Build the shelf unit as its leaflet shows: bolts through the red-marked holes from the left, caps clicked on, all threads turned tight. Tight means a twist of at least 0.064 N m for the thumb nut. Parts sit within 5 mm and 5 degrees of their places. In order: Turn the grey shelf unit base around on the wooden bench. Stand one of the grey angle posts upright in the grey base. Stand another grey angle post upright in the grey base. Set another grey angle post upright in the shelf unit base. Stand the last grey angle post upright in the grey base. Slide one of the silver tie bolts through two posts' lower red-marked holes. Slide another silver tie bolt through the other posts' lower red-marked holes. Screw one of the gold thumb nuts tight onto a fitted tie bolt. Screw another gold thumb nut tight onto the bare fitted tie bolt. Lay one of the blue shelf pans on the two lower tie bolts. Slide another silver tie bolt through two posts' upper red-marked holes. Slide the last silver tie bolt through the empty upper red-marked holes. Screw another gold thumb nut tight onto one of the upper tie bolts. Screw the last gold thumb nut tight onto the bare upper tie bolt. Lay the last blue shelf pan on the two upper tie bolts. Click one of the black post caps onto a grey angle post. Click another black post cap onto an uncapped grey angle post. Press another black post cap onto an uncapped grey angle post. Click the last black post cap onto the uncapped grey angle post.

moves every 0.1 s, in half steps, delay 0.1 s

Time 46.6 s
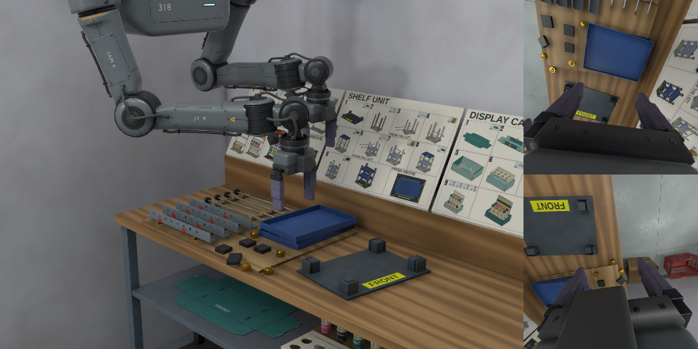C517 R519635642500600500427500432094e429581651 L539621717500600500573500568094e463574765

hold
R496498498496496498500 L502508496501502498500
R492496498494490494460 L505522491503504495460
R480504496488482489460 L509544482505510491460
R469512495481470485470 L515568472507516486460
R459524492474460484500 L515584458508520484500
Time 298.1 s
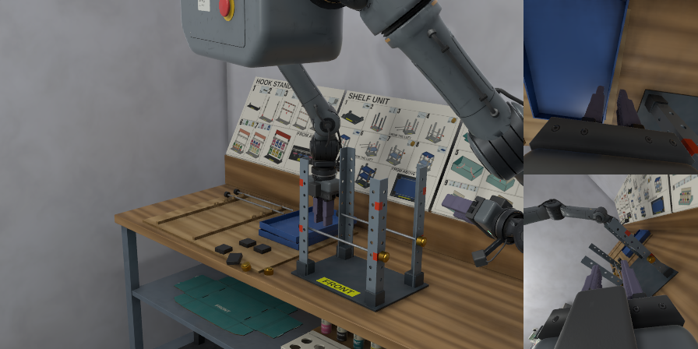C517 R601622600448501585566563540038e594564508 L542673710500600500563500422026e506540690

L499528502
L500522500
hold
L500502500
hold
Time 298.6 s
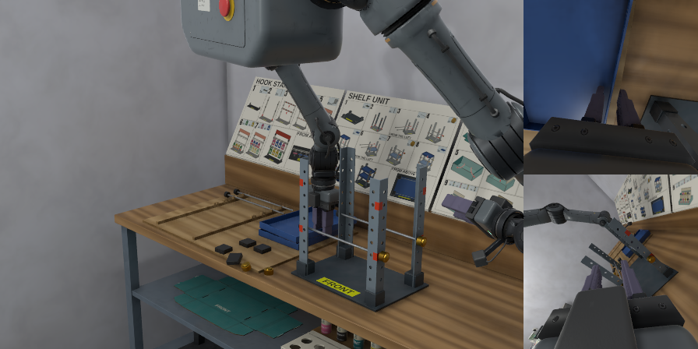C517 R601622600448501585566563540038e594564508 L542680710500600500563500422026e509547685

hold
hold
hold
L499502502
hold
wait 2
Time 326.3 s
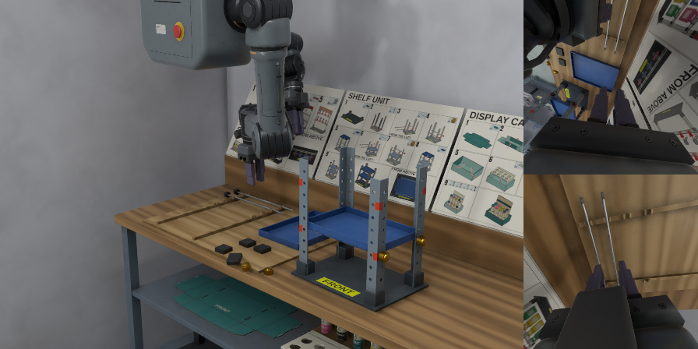C517 R495664782505600505428507431030e507607691 L528625783508591459568525569016e465543852

L500502500
hold
R498502504499500502500
R491510509496500507500
R486520513494502508500
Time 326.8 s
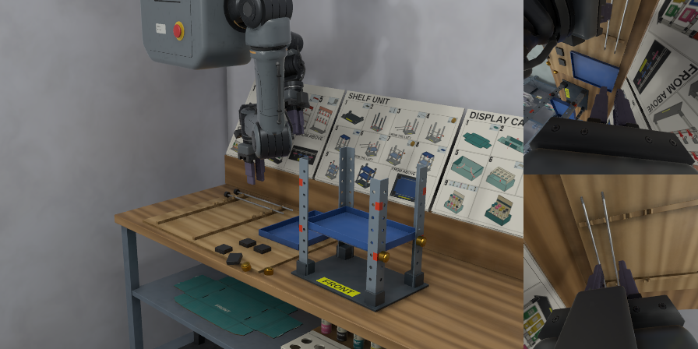C517 R495664783505600504428506431030e506607691 L528626783508591459568525569016e465543852

R490540511494502506500
R494554506495500504500
R496548503
R499532502
R502516501
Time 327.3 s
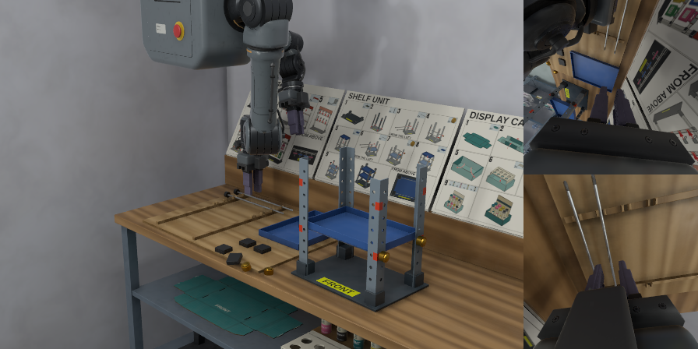C517 R492675785499600499427499431030e501606696 L528626783508591459568525569016e465543852

hold
hold
R500502500
R500512500
R500522500
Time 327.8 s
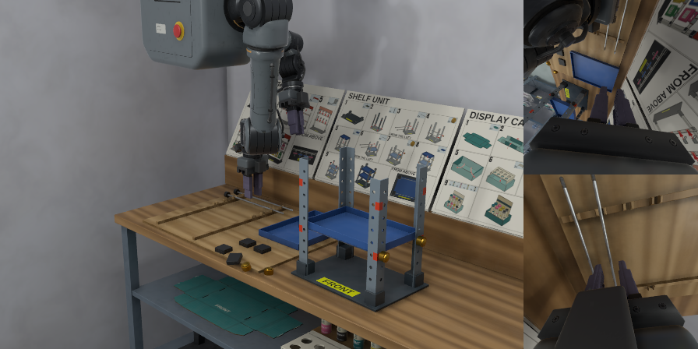C517 R493677785500600500427499431030e501606697 L528626783508591459568525569016e465543852

R502526501
R502528501
R500526500
R498522499
R500512500
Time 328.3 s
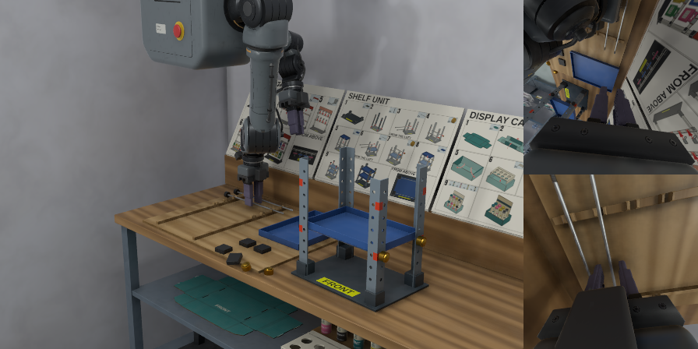C517 R493684785500600500427499431030e500605698 L528626783508591459568525569016e465543852

hold
hold
hold
R498500499501500498470
hold
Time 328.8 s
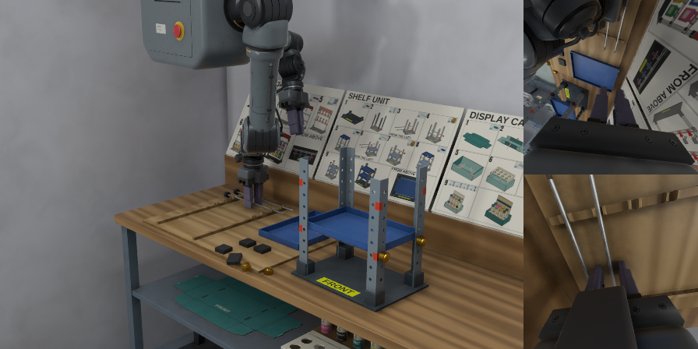C517 R493686785500600500427500431030e500605699 L528626783508591459568525569016e465543852

hold
hold
hold
hold
hold
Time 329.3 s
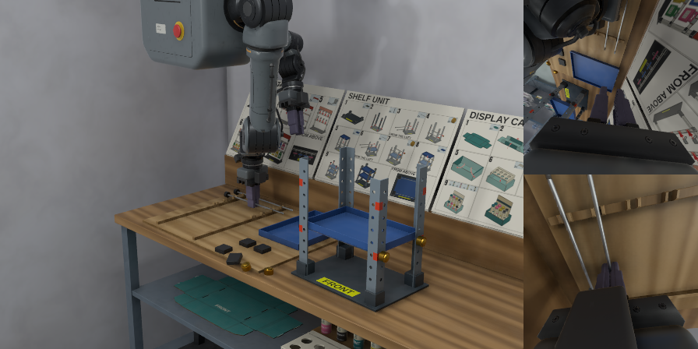C517 R493686785500600500427500431005e500605698 L528626783508591459568525569016e465543852

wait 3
R502486501 L499492502496494500500
R502470501 L500486504490484497526
R500450500 L498482512483474493500
R497432496499500502500 L496484520477464492500
R495422484501498503500 L490490527472460494500
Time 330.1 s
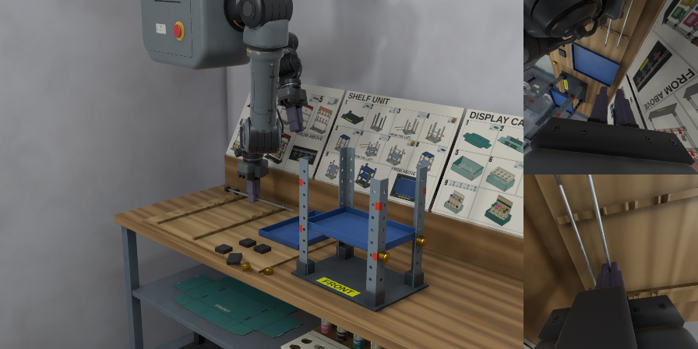C517 R493679785500600500427501431005e501606697 L528623784515587454560529574016e457544855

R494420468500496504500 L490496528470464493500
R498430452499494506500 L492498523476474494500
R503440447500494509500 L494500515484482496500
R507456456499494506500e478502457 L499500506492490498500
R508474472498496504500e482500475
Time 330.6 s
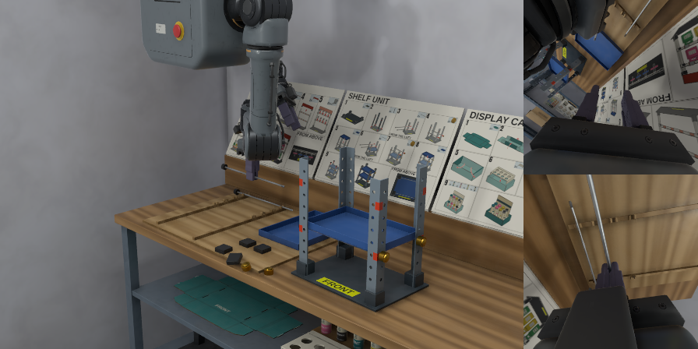C517 R493658774494600501431497428005e499607683 L525622791535574442539545581042e435549858

R507488488
hold
hold
hold
hold
hold
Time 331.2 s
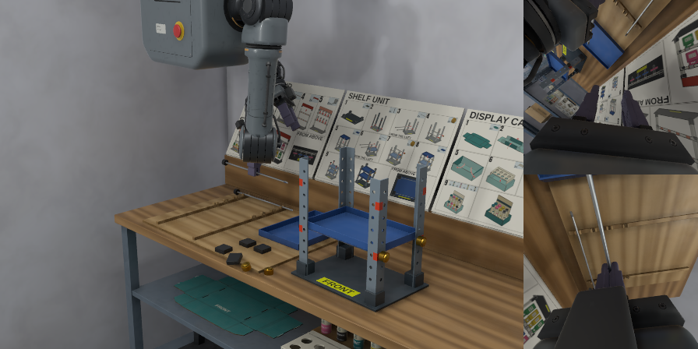C517 R493655772493600500431496427005e498607681 L525622791535574442538545581042e435549858

hold
L503500499
hold
L500500500
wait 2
B498500498
B490498493
B478496485
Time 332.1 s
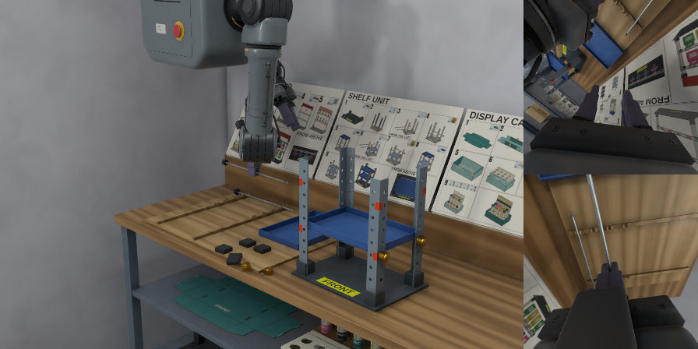C517 R493655772493600501431496428005e496607680 L525622790535574442539545581042e435549857

B467494476
B458493469
B450491464
B444490460
B439490456
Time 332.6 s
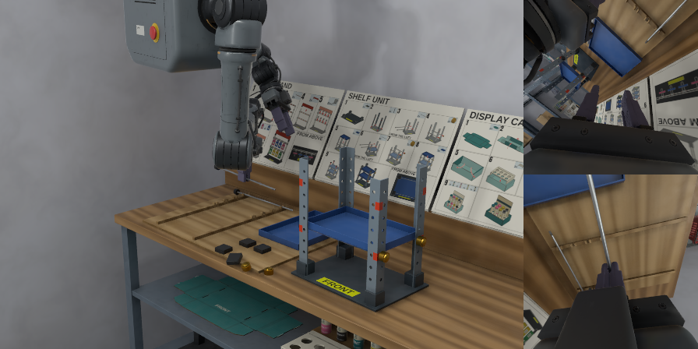C517 R485655754493600501425496434005e480607664 L518622770529574439546545576042e435549846

B437490454
B437490454
B438490456
B442491458
B448491462
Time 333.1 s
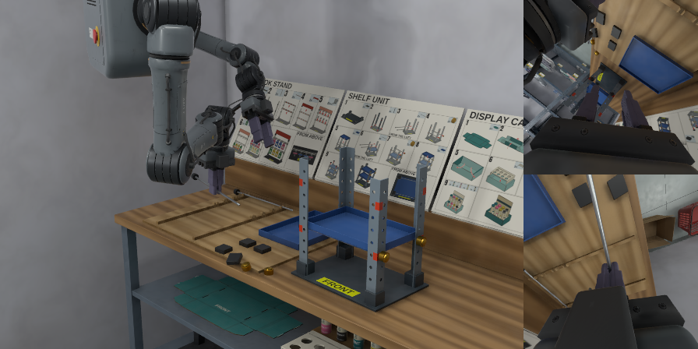C517 R464655725494600502414496449005e444607636 L500622734518574435559545567042e431549824

B455492467
B464494474
B474496481
B485497489
hold
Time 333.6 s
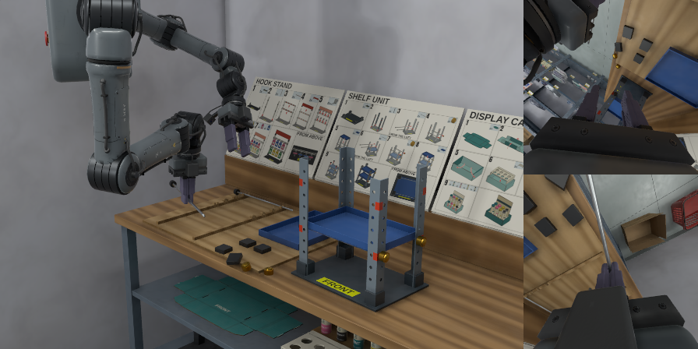C517 R447655707494600503409496459005e416607621 L483622712510574433566545560042e426549809

hold
hold
hold
hold
hold
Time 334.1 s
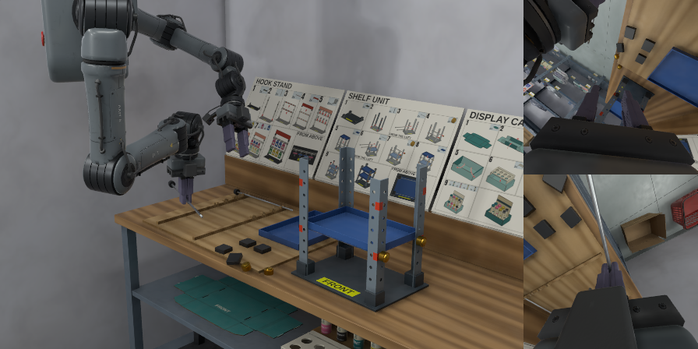C517 R447655707494600503409496459005e416607622 L484622712510574433567545560042e426549809

R507488488502498501500 L501500507495494502500
R514474473503498499500 L501502516486486504500
R538460461506496494500 L498508529475474509500
R568450457508496489500 L498510538464466513500
R595450466510496481500 L498512546458464516500
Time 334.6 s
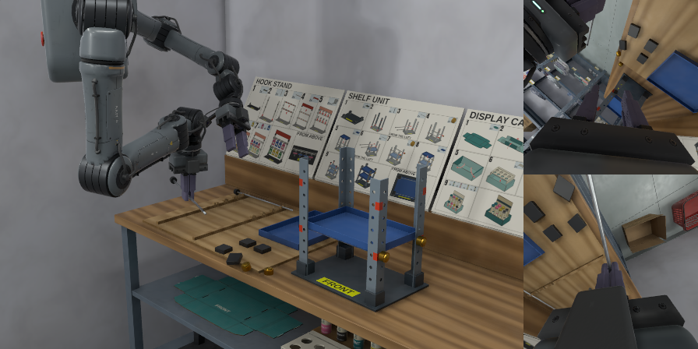C517 R451650702496600506409499458005e414607618 L483622715515567427558554561042e419550812

R611456479510498473500 L496516550454464519500
R623462490510500469500 L495518552451466519500
R624466500510500469500 L492520550450468521500
R621470507509500466500 L493522548449472523500
R610474510509502466500 L492522545449476523500
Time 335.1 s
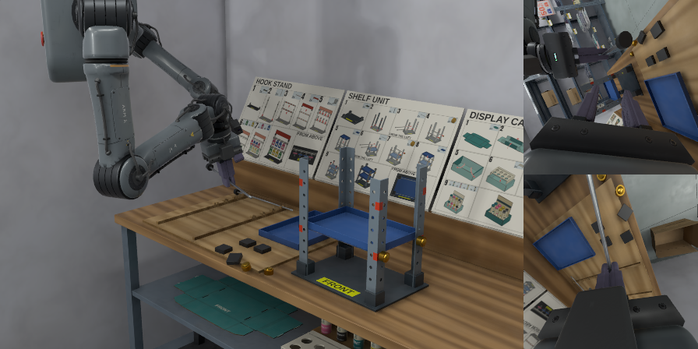C517 R485637697523596516414527457005e431607612 L482627730534532412523588541042e399557814

R584482508507502474500 L491520538449480523500
R551488506505500482500 L490516531452484522500
R522496505503500490500 L493510521462488516500
R508498502502500496500 L498504508475494509500
R500500500
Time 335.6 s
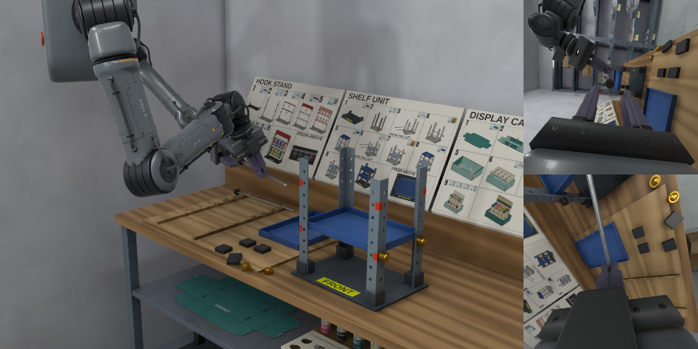C517 R501634699540590520420544460005e442604608 L480632739544502410501600503042e394568809

L500500500497498501500
hold
hold
L510500485
L518500466
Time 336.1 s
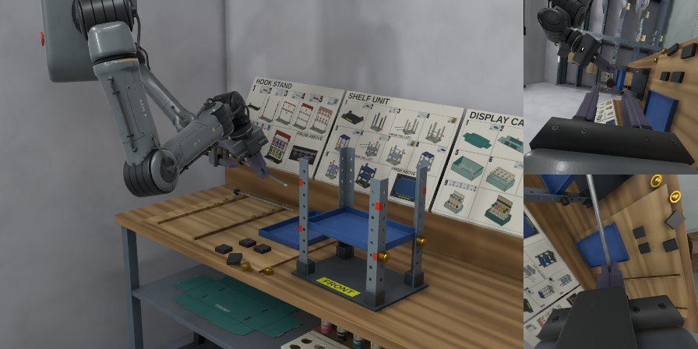C517 R501634699540589520420545460005e441604608 L480632738546500411500600500042e394569808

L521498457498500499500e523512490
L520498458e523512490
L519498465
L516500470
L508500484
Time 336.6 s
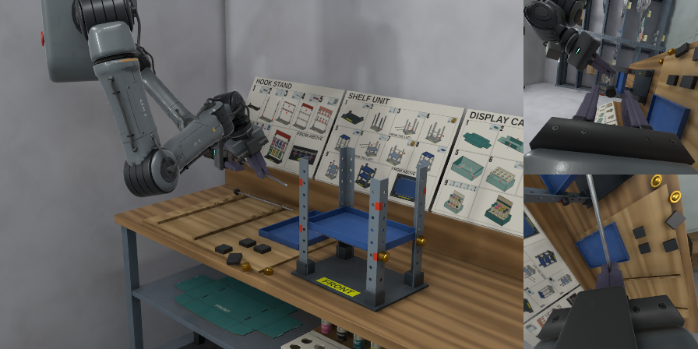C517 R501634699540589520420545460005e441604608 L485632729545499411500600499042e398572805

L503500495
hold
L500500500500502500460
L500500500500502500460
L500500500500500500460
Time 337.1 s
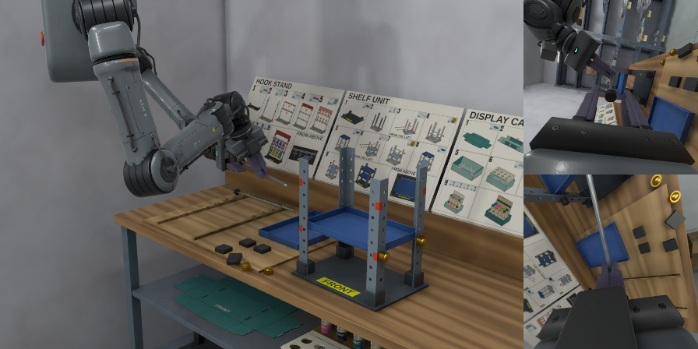C517 R501634699540589520420545460005e441604608 L486632726545499411500600499042e400573805

hold
L500500500500500500465
hold
hold
hold
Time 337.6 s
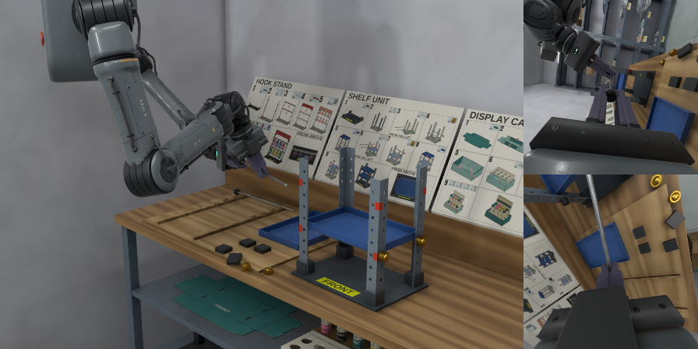C517 R501634699540589520420545460005e441604608 L486632726545499411500600499019e400573805

hold
hold
R500500500500500500525
hold
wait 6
R496492498
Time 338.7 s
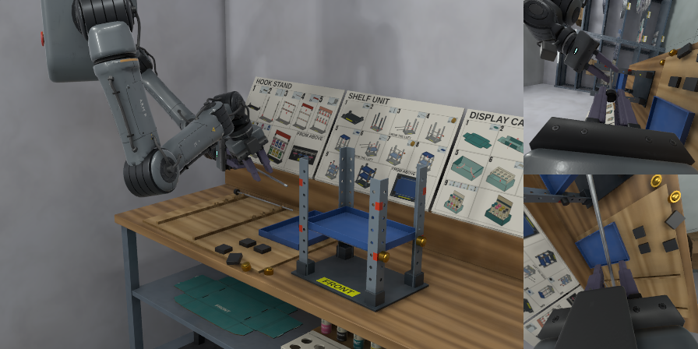C517 R501634699540589520420545460030e441604608 L486632726545499411500600499019e400573805

R490478497
R482460491
R473442486e491502500
R473440486
R481452490
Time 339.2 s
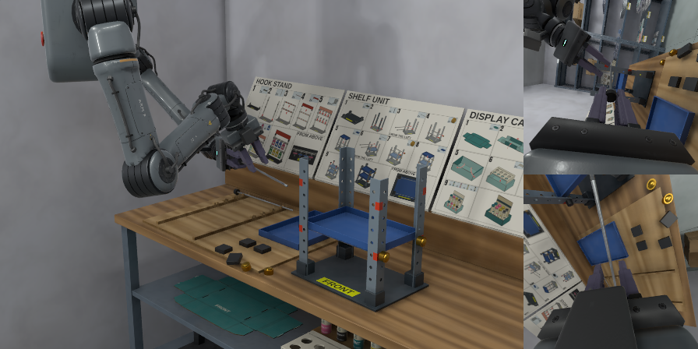C517 R497625697540589520420545460030e440605607 L486632726545499411500600499019e400573805

R488472493
R495488497
hold
hold
hold
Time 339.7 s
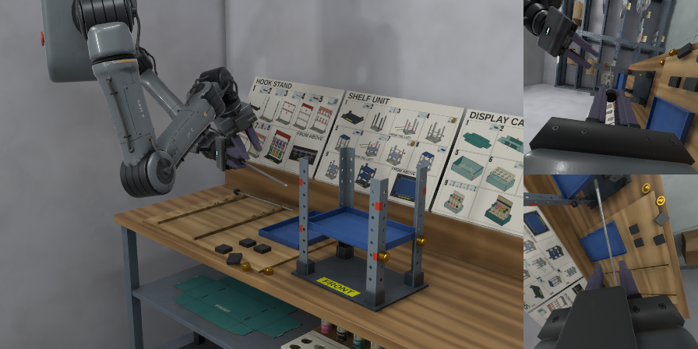C517 R494618695540589520420545460030e440605608 L486632726545499411500600499019e400573805

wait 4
L510492512502498501500
L522482527505496503500
R502500501 L540466548508494506500
L554454565508492506500
L563446574508492506500
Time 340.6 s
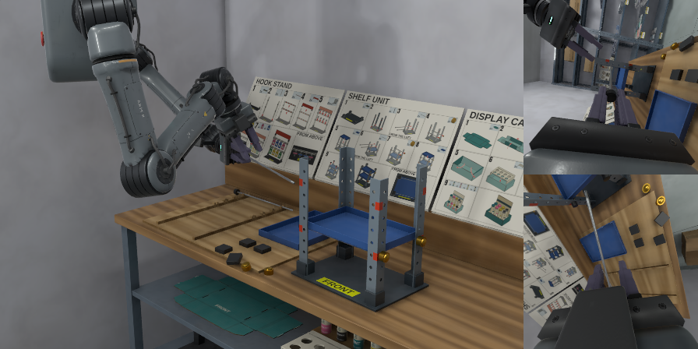C517 R495618695540589520420545460030e440605608 L492626734548505413497600504019e400567809

L565444575510492507500
L560450566510492507500
L552460548508492506500
L545482505
L538500466502498501500
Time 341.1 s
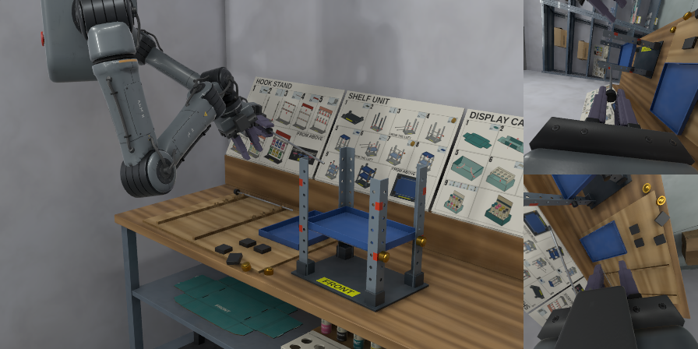C517 R495618695540589520420545460030e440605608 L507614750553515417490599511019e402559812

L530508452e533514486
L521506464
L511504483
L503502495
hold
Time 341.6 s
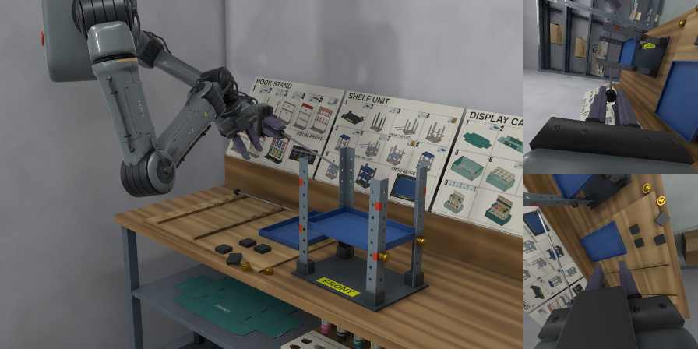C517 R495618695540589520420545460030e440605608 L514615742554516417489599512019e409562809

hold
L503500495
L506502492
L507502490498502499500
L506502492
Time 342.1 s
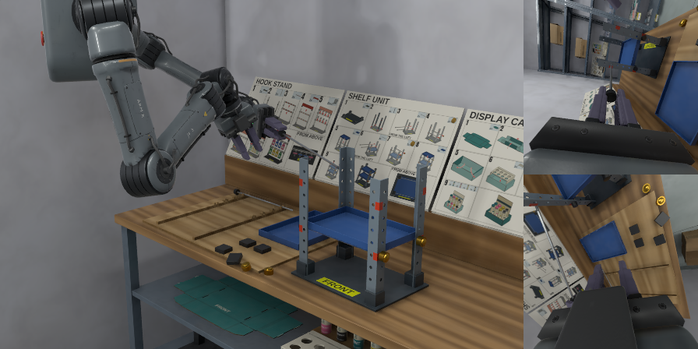C517 R495618695540589520420545460030e440605608 L515615741554516417489599512019e410563809

L506502489500500500500
L506502489
L506502489
L506504489
L506504489
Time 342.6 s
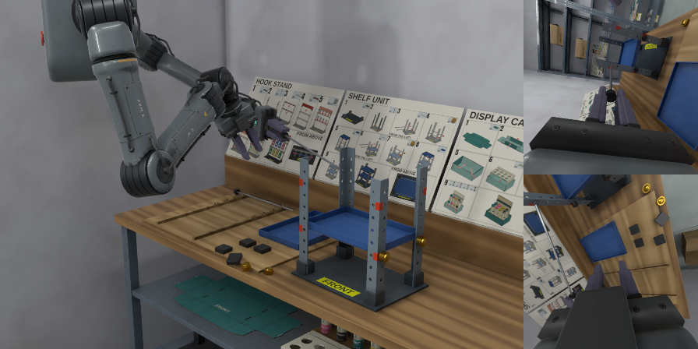C517 R495618695540589520420545460030e440605608 L517616738554516417490599512019e412565807

L503504490
L501502494
hold
hold
hold
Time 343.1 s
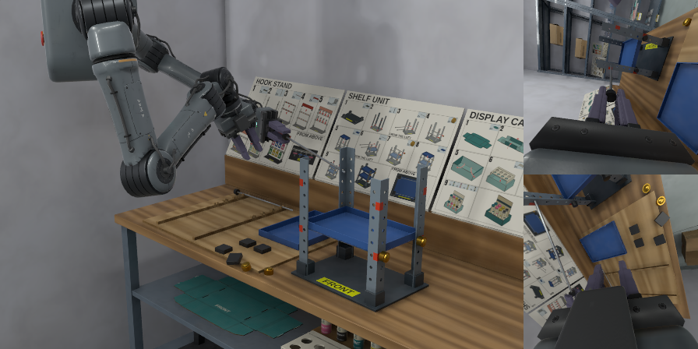C517 R495618695540589520420545460030e440605608 L518617736554515417490599512019e412565806

L503500495
L509502487
L519508469
L526512455498498499500
L532518440496496495500
L535524430494492494500
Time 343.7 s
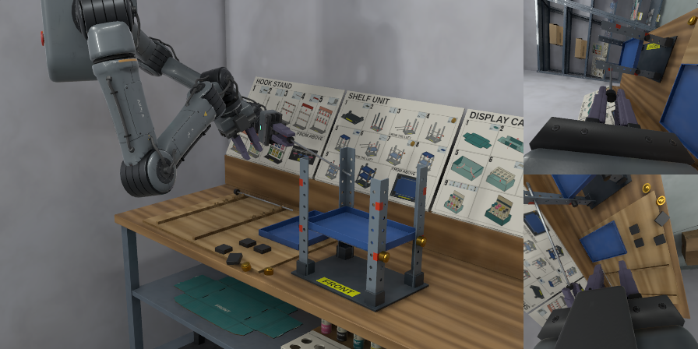C517 R495618695540589520420545460030e440605608 L522618730554515417490599511019e416569803

L535526426492490494500
L537524427491490491500e528546442
L539520430491488491500e530542439
L542516429491490491500
L546512429492492494500
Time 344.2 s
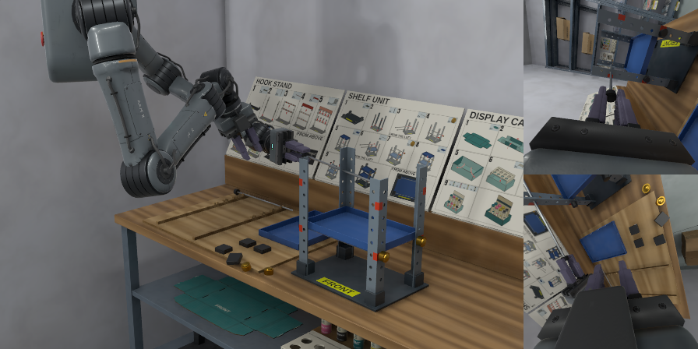C517 R495618695540589520420545460030e440605608 L532625710562505421496600503019e425581788

L548506435496494495500
L542500450
L531498467
L515500485
hold
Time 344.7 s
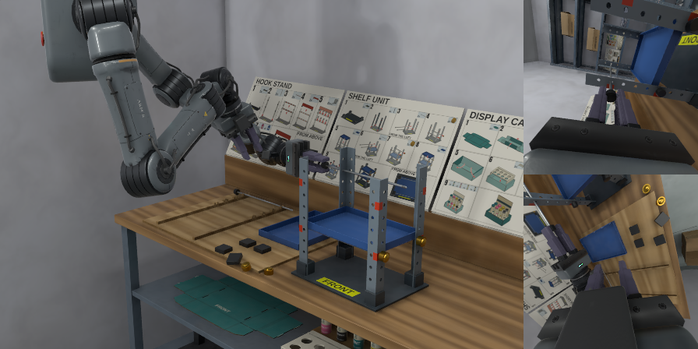C517 R495618695540589520420545460030e440605608 L544626694565500424500600500019e435587771

hold
hold
L507500490
L513500484498500499500
L517498480
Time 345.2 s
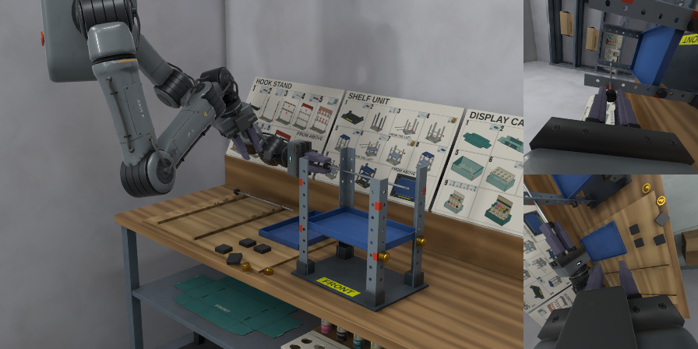C517 R494618695540589520420545460030e440605608 L544627693565500424500600500019e436587769

L517498482
L513500484500498500500
L511500488
L508500489
L509500491
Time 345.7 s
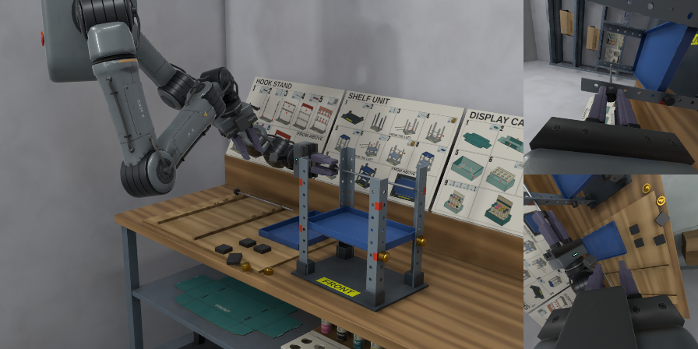C517 R494618695540589520420545460030e440605608 L548626689566499424500600499019e439587764

L509500491
L508500489
L508500489
L507500490
L505498496
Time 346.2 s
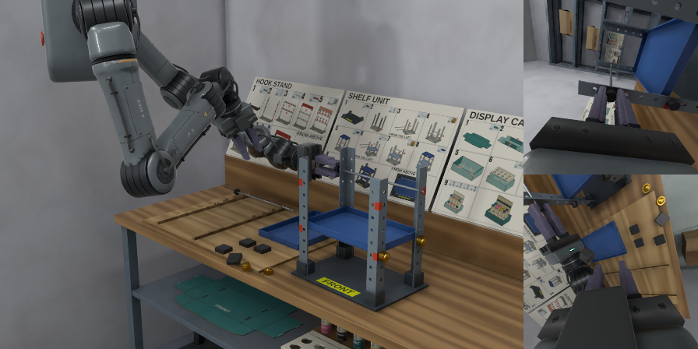C517 R495618695540589520420545460030e440605608 L550627686565499424500600499019e441586761

hold
hold
L500500500
L501500498
L505500496
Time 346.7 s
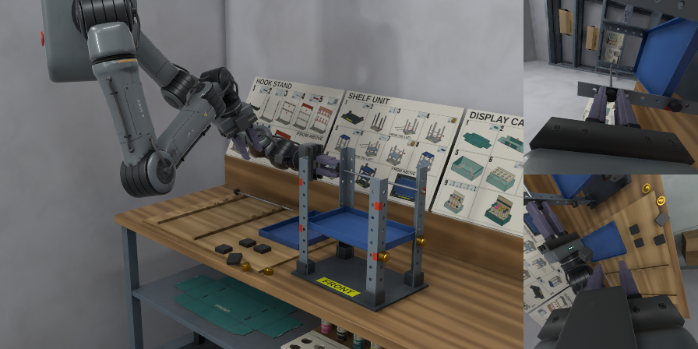C517 R495618695540589520420545460030e440605608 L551626685566499424500600499019e441586760

L506500494
hold
hold
hold
L501500498500500500515
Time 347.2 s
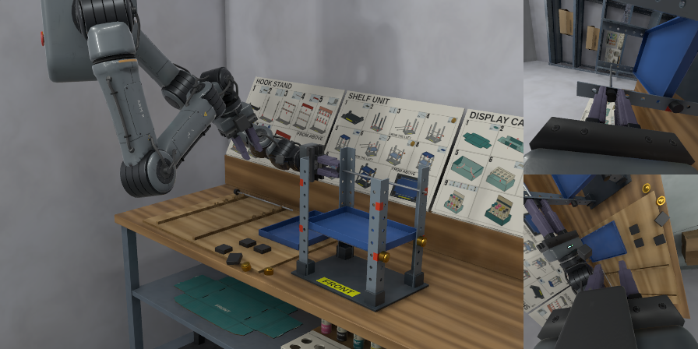C517 R495618695540589520420545460030e440605608 L552627685566499424500600499019e442586759

hold
hold
hold
hold
hold
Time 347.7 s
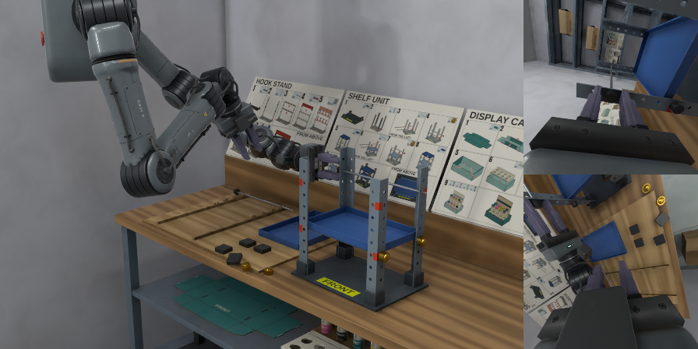C517 R495618695540589520420545460030e440605608 L552627684565499424500600499034e442586759

L494500506
L487500516
L476500528
L465500540e471500550
L464500542e471498550
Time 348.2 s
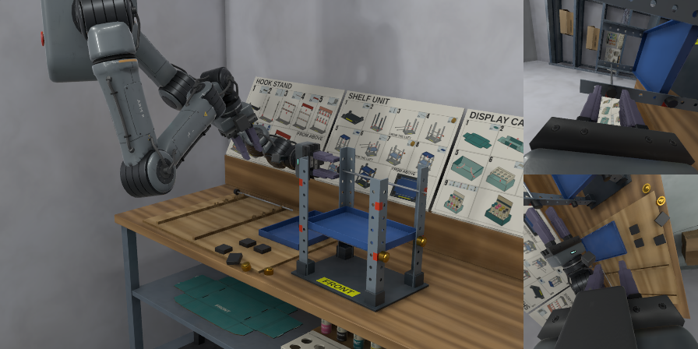C517 R495618695540589520420545460030e440605608 L547626690566499425500600499034e437587766

L473500533
L484500517
L494500506
hold
hold
hold
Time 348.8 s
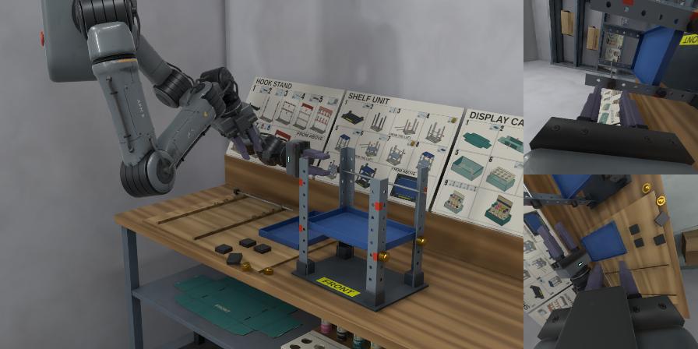C517 R495618695540589520420545460030e440605608 L543626695566499424500600499034e434587771

R484502501499500502500 L500482500
R464504504499500506500 L500462500
R437510508497502510500 L500438500
R413518511496502512500 L498418499
R402530514495502513500 L500406500500498500500e497474544
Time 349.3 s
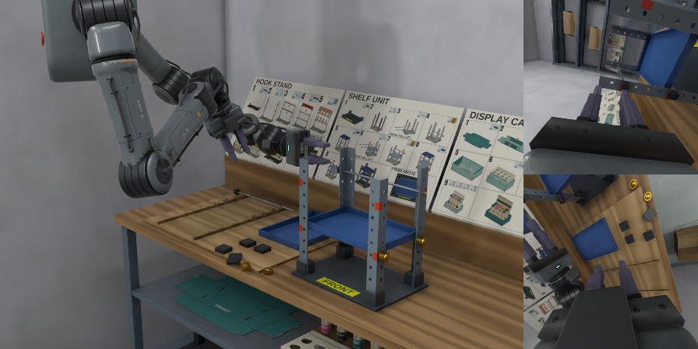C517 R484620696535592518418540460030e439605607 L543616695566499425500600499034e433585776

R401544520494504515500 L500404500e501472541
R425560526492506519500 L500406500e501472532
R455570526491506520500 L500404500e503472529
R481560519493504517500 L500404500500498500500e506472528
R501540512494502511500 L500404500e508472524
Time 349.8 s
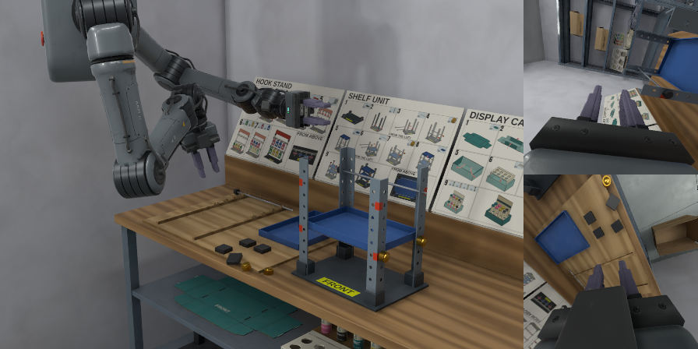C517 R464636702520597510410522462030e433607612 L543587695567500426500600499034e433576787

R506518506 L501404498e509470521
L501404498e513468518
L501408498e514468516
L500412500499498502500e516470513
R500500500 L500430500e513476509
